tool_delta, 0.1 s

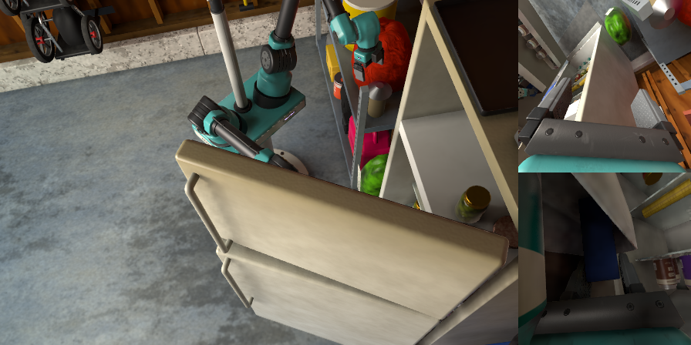R 232 1643 421, 56 69 -46, 63 0 78, 43. L 239 1305 1145, 12 98 -13, 72 0 69, 94. Camera 1742, -11 87 49, 99 13 0

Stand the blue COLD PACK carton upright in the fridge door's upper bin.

R500500500500500500509
